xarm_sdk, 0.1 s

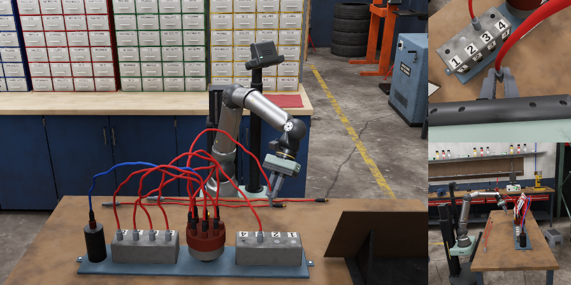R 541 170 167, 47 -35 -81, -60 -80 0, 12. Base. Camera 1818 38 917, -91 -4 -41, -3 100 -2
arm.set_servo_cartesian([541.1, 170.1, 167.0, 179.8, -35.8, -36.4])
arm.set_gripper_position(89)
base.move(0.0, 0.0, 0.0)

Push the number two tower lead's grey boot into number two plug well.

arm.set_servo_cartesian([595.4, 179.6, 166.1, 180.2, -42.3, -42.7])
arm.set_gripper_position(2)
base.move(-0.1, 0.1, 0.0)
